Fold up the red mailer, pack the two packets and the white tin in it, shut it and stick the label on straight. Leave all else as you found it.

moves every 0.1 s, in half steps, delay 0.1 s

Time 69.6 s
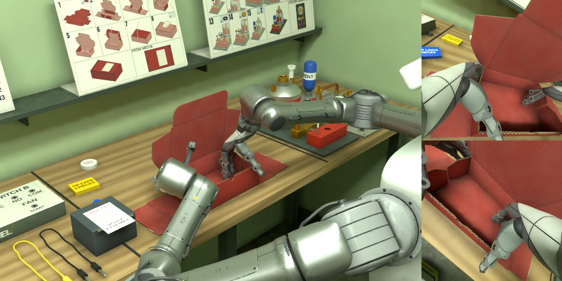C525 R520679579527594480425534557104t509490633i525612635m508616636r489613631e610639599 L485676561556558560581480444104t506536617i525363616m506361615r488366617e471662430

R501430496499496501500t501504501i500499501m498494500r500498500 Lt499494504i500502502r500501501
R494438497506488514500t501507501i500495501m498491500r500494500 Lt499492505i500504502m500503502
R489446500513480530500t501509501i500492501m498489500r500491500 Lt499491506
R483456500517474540500t502510500i500491500m499489500r500490500 Lt499491507i499504503m500504502
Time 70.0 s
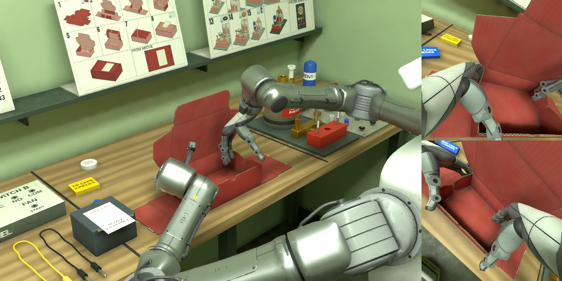C525 R519665579524595482422530554100t509494634i525610635m507611636r489610631e610632600 L485676561556558559580480444104t506538616i525363616m507361616r489367618e471662430

R479464501519472545500t502509500i500490500m500489500r500490500 Lt499490507i499504503
R476466501518472547500t501509500i500491500m500490500r500490500e544526510 Lt499489507
R476468501518472547500t501509500i500491500m500490500r500490500e544534507 Lt499493504i500502501m500502501
R476472504519470548500t501509500i500491500m500490500r500495500e544540505 Lt499495503i500501500
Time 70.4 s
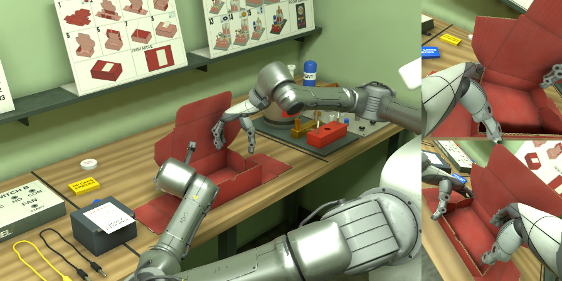C525 R513656579495600498408496539074t511506634i525597636m507597636r489597631e618635602 L485676561556558559580480444104t506537617i525364617m507362616r489367618e471662430

R473476510519472545500t500502500i500497500m500495500r500495500e541546502
R470484518513480530500t500502500i500497500m500496500r500496500e517536497 Lt499494504i499502501
R466490528504490516500t500502500m500499500e496516496 Lt499493505i499503502
R462494535501498507500t501515498i500492499m500495499 Lt499492506i499504503
